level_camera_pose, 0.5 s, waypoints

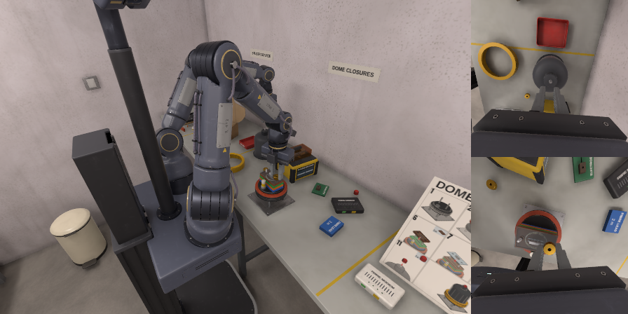R 122 540 699, 1 100 0, 76 -1 -65, 24. L 119 479 1085, 0 100 0, 86 0 51, 16. Base. Camera 1548, -4 54 84, 100 7 0
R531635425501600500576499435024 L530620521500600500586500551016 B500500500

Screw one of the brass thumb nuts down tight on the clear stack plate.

R530636425500600500575500434039
